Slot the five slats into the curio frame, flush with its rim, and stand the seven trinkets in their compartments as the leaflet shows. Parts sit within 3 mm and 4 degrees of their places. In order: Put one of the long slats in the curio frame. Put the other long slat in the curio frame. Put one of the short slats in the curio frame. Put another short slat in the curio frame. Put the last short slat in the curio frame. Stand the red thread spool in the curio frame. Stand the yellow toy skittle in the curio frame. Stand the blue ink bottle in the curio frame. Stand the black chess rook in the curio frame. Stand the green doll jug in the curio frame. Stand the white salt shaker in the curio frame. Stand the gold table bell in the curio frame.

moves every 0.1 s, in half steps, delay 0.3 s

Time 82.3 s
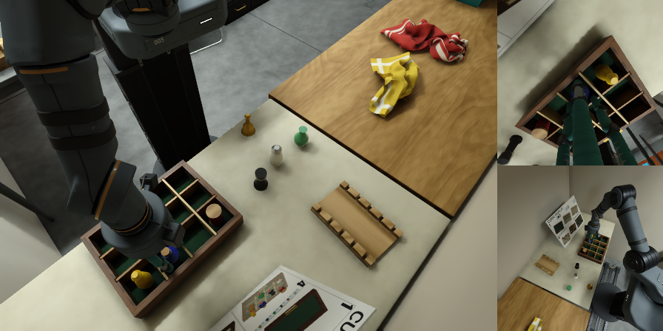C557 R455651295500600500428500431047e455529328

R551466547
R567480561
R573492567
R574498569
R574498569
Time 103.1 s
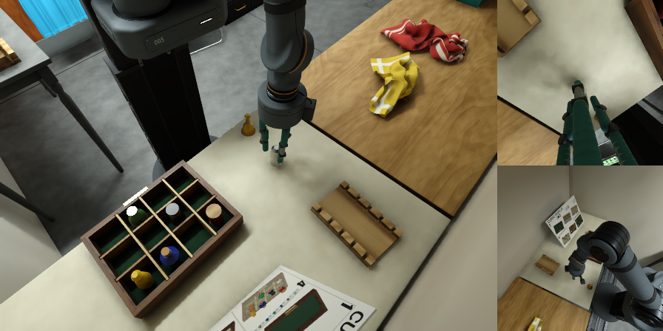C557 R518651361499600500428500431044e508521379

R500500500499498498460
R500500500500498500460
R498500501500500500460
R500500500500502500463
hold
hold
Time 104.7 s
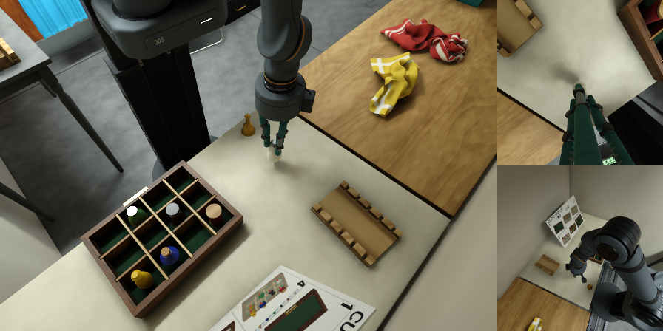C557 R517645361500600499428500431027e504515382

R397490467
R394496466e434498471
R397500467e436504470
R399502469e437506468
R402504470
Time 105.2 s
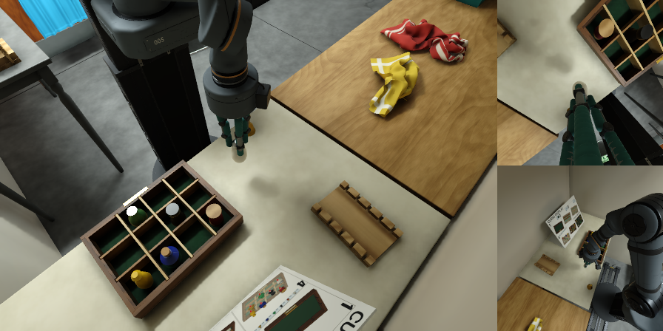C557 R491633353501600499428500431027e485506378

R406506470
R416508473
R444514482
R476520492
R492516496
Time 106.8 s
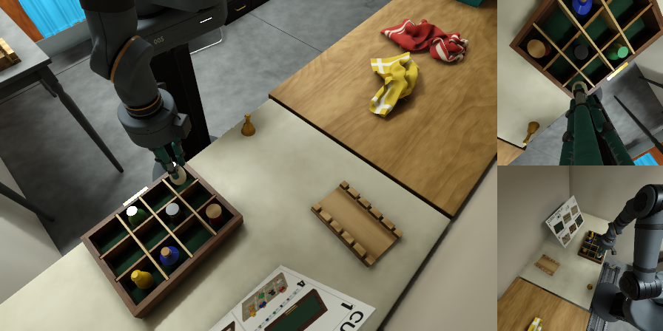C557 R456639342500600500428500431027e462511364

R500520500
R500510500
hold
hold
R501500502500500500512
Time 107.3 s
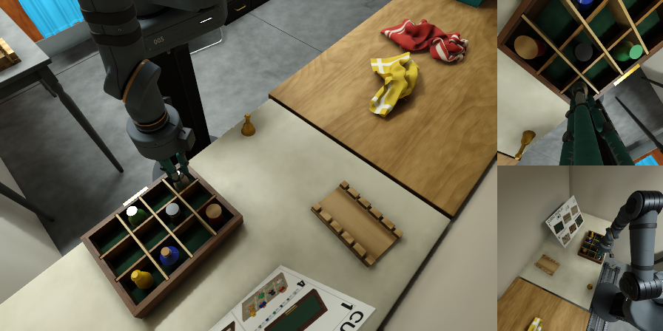C557 R456649342500600500428500431027e460518358

hold
R500500500
hold
R500496500
R500480500
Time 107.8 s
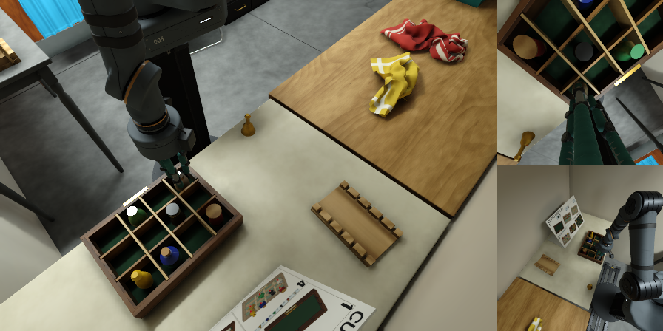C557 R456649342500600500428500431035e460519358

R504462505
R522456526
R546462549
R561476567e549474563
R568488575
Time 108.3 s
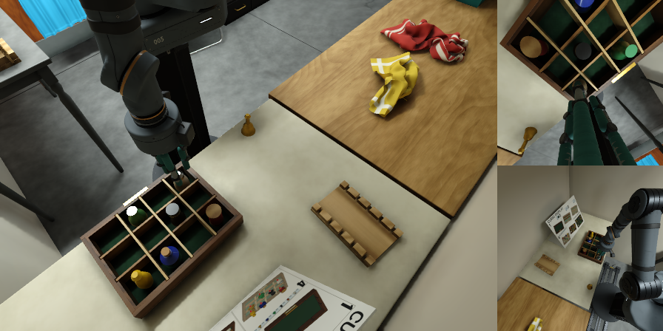C557 R457644343500600499428500431039e461515361

R571494578
R569498577
R569500577
R569500577
R568502575
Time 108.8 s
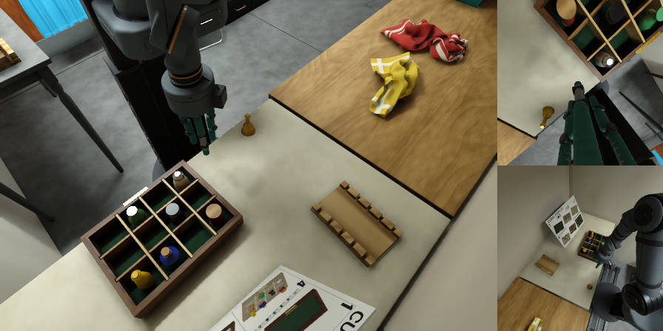C557 R474639362500600499428499431039e473508376

R565504572
R563504568
R557506562
R537512548
R517514528
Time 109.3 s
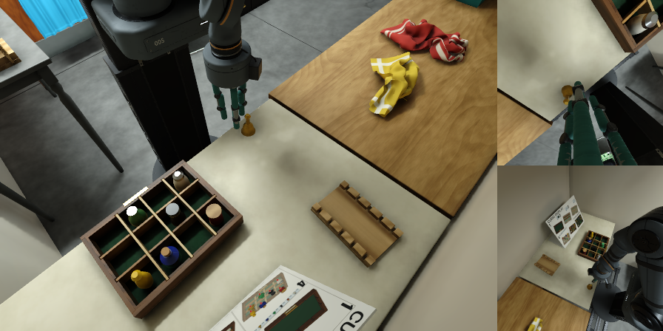C557 R492640382500600499428499431039e488507389

R506510506
R506504494
R502502495
Re473510548
Re469514560
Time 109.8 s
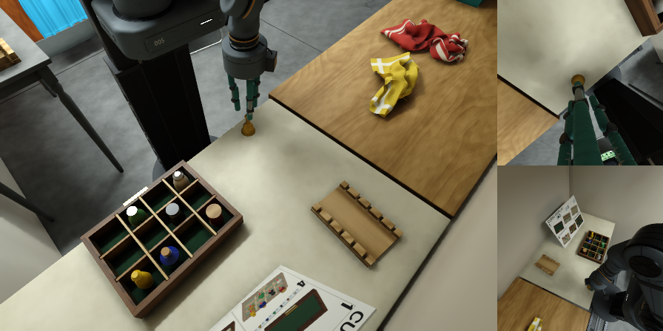C557 R499643391500600500428499431039e496510397

hold
hold
hold
hold
hold
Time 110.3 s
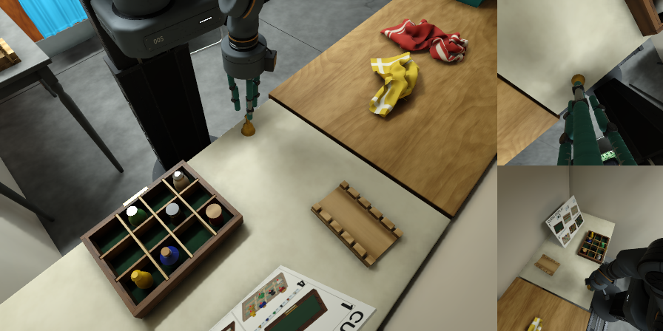C557 R499643390500600500428500431039e492512405

R499498503
hold
hold
R498518501
R497536499
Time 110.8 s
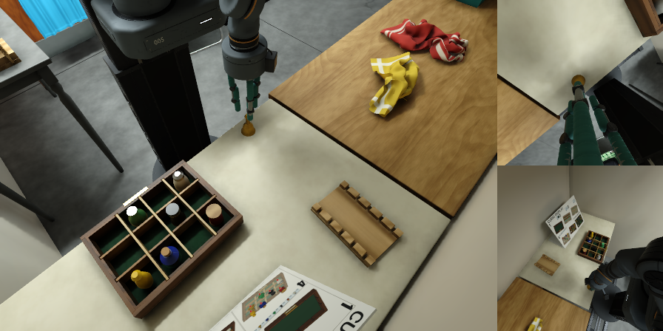C557 R499643390500600500428500431039e492512405

R499540498
R499534498
R498518501
hold
R500500500
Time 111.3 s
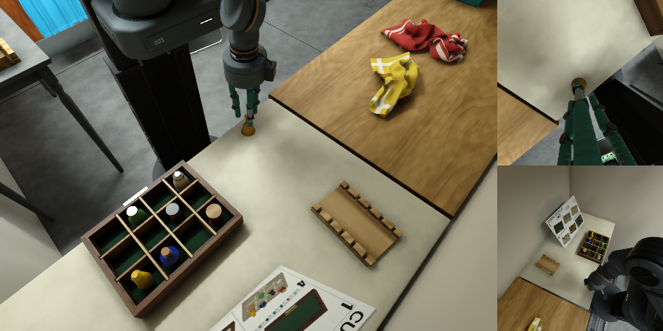C557 R499650390500600500428500431039e494517401

hold
R500500500500498500461
hold
hold
hold
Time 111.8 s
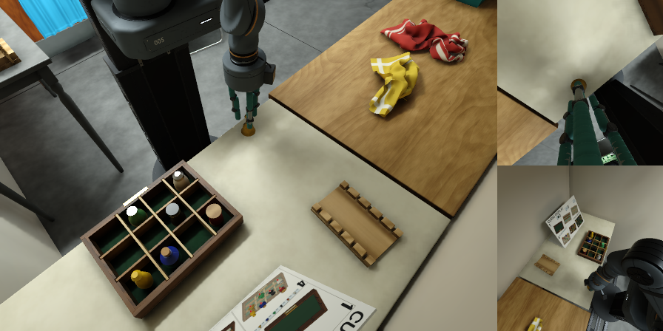C557 R499651390500600500428500431039e494519400

hold
hold
hold
hold
R500496500
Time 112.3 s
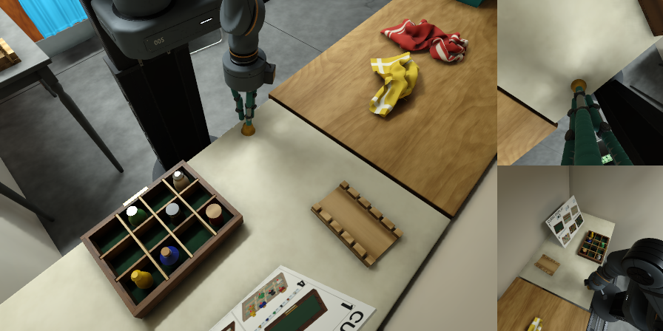C557 R499651390500600500428500430017e494519400

R499480498e485486518
R495462491e480470526
R478450470e471462508
R461452444e461468491
R451462424
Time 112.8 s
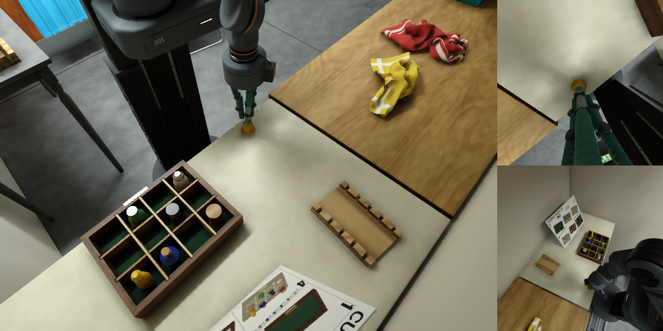C557 R499648390500600500428500430016e493518402

R449470412
R452476409
R455480406
R457482405
R457484405
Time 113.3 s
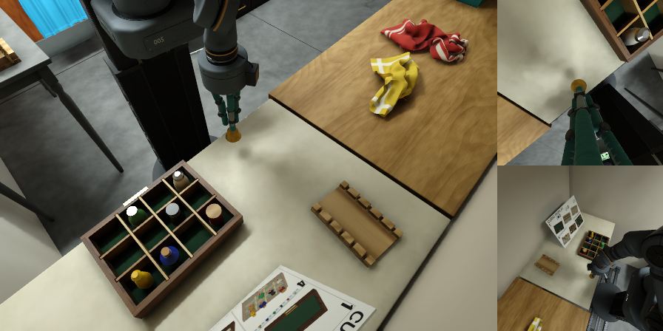C557 R487637372501600500428501430016e483510398

R457484405
R457484405
R456486408
R454486408
R448486410e471522444
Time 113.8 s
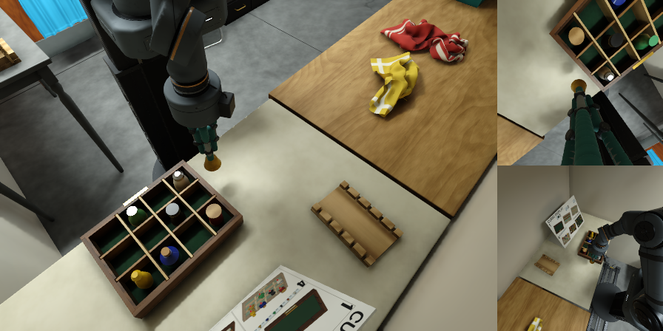C557 R476632346500600500428500430016e477512384

R444488412e469526443
R441490415e467526444
R436492417498502501500
R431494421
R426496427
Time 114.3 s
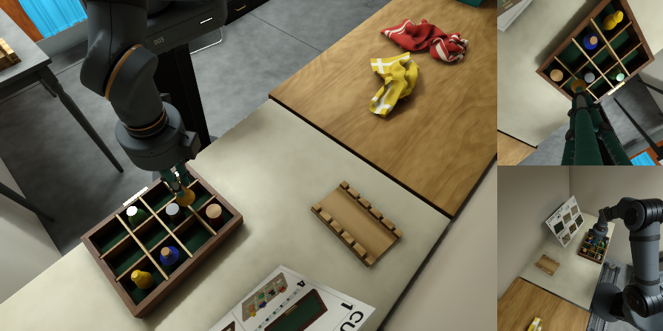C557 R462629321500600501428501430016e470517368

R420502433
R416510439
R423526452
R436538464
R463538481
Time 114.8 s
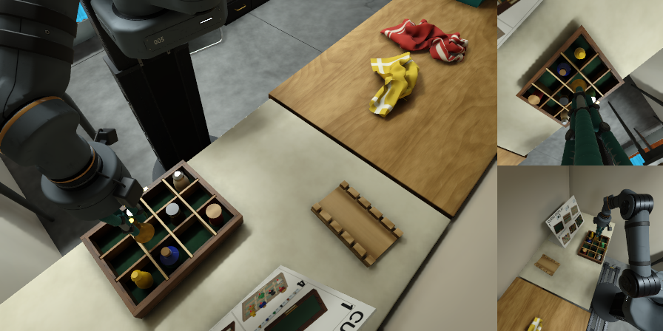C557 R442628301500600501428501431016e458524352

R487530494
R500518500
R503508501
hold
hold
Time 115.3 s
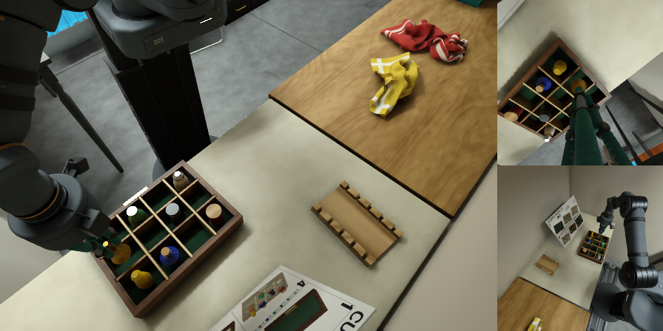C557 R430637295500600500428500431016e447533343

hold
hold
R502500499
R501502497
hold
R502500499
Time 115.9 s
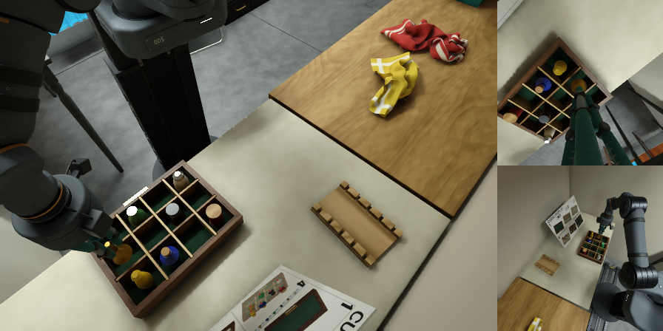C557 R430637295500600500428500431016e448533343

hold
hold
R501518502e499516498
R503536501e500528494
R503544501e499532492
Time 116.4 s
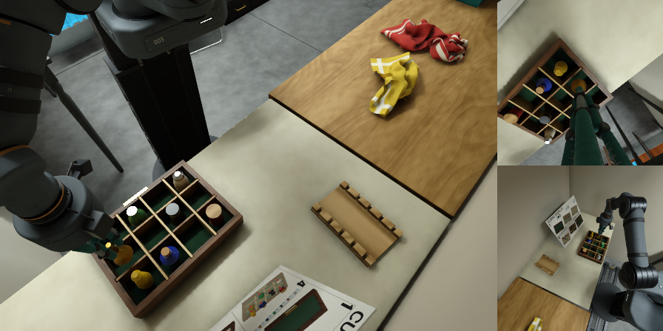C557 R431638295500600500428500431016e448534343

R499540498
R498534501
R500520500
R501510502
hold
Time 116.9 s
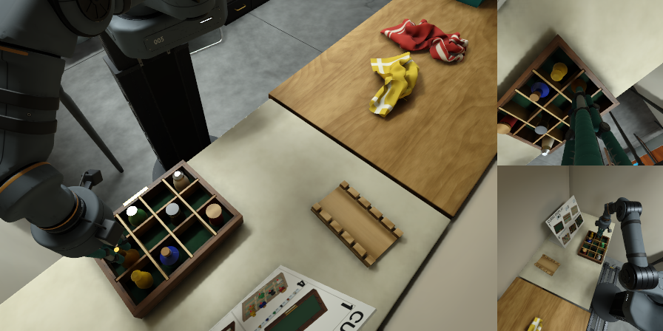C557 R431647295500600500428500431016e448540341

hold
R500502500502500499527
hold
hold
hold
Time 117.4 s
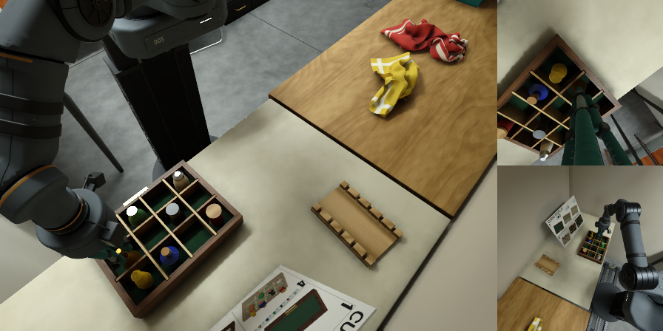C557 R431649295500600500428500431016e447542341

hold
hold
hold
hold
R500488500
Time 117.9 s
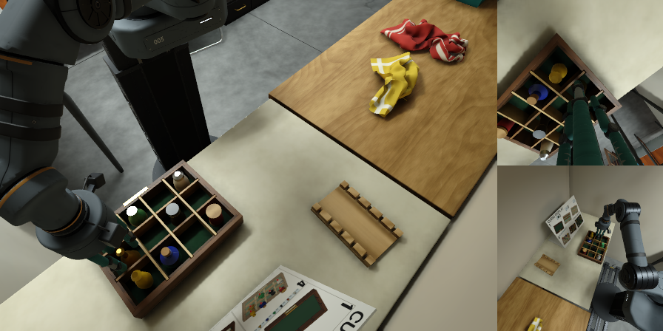C557 R431649295500600500428500431043e447542340

R500470500
R501446502
R503422503
R513410512
R528412524
R541422536
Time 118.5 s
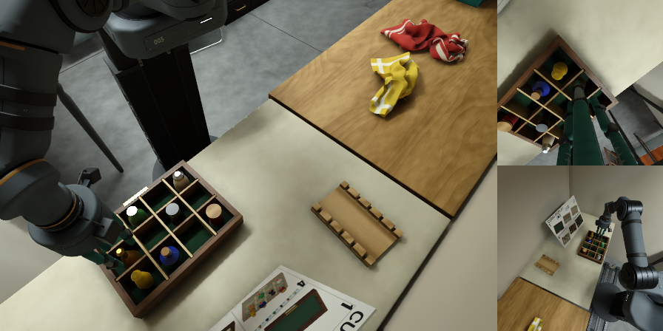C557 R431643295500600500428500431043e448537342

R549436542
R544456539
R531474527
R518486515e514496516
R511494507e508500510
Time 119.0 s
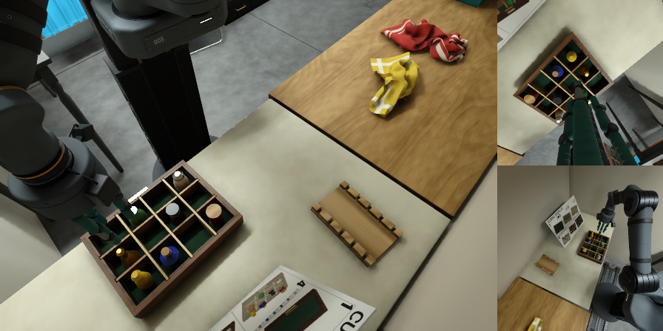C557 R439621302500600499428500431043e455521353

hold
hold
hold
hold
hold
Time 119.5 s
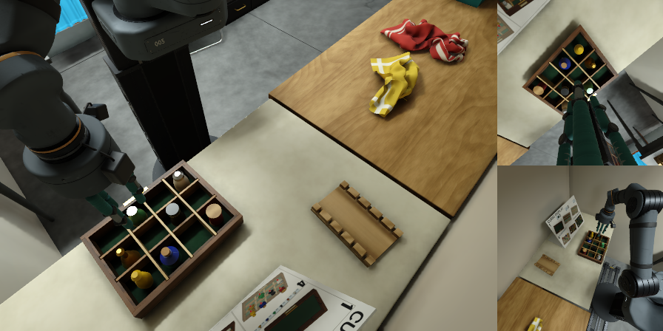C557 R444617306500600500428500431043e459518357

hold
R500500500
hold
hold
hold
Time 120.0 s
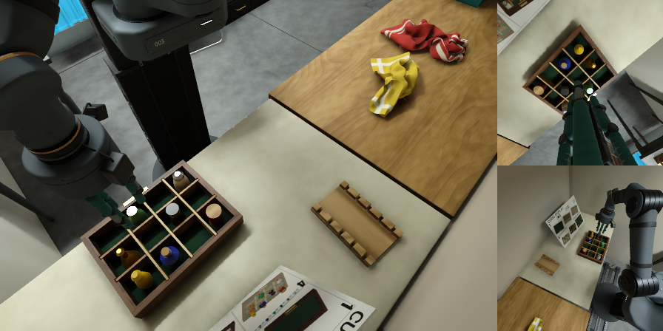C557 R444617306500600500428500431043e458518357

hold
hold
hold
hold
hold
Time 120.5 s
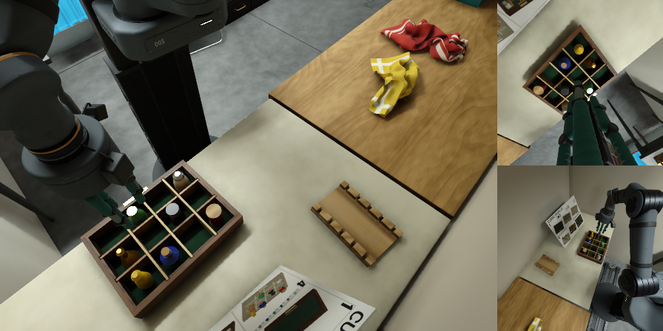C557 R444617306500600500428500431043e458518357

done
